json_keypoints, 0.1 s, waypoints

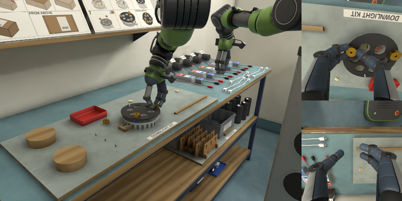R 298 -424 156, 0 0 -100, -8 100 0, 36, tips 0 -27 146, 12 26 147, -12 26 147. L 392 -57 76, 1 -3 -100, 1 100 -3, 15, tips 0 17 145, 12 -15 146, -12 -15 146. Base. Camera -129 582 425, 60 -71 -38, -76 -65 0
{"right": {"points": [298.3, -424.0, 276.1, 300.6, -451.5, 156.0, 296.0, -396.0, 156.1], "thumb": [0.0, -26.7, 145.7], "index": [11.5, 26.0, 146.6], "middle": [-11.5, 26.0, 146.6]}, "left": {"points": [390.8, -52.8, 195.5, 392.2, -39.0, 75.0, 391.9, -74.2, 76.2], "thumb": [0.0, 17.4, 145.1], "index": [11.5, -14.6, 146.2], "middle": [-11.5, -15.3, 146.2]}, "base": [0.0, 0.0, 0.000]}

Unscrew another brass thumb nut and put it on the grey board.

{"right": {"points": [297.7, -424.6, 275.5, 300.7, -451.9, 155.4, 296.3, -396.1, 155.7], "thumb": [0.0, -27.0, 145.7], "index": [11.5, 26.4, 146.7], "middle": [-11.5, 26.4, 146.7]}, "left": {"points": [390.0, -54.6, 197.0, 384.5, -49.0, 76.8, 397.5, -64.9, 77.2], "thumb": [0.0, 5.5, 140.9], "index": [11.5, -4.9, 142.3], "middle": [-11.5, -6.6, 143.3]}, "base": [0.2, 0.1, 0.000]}
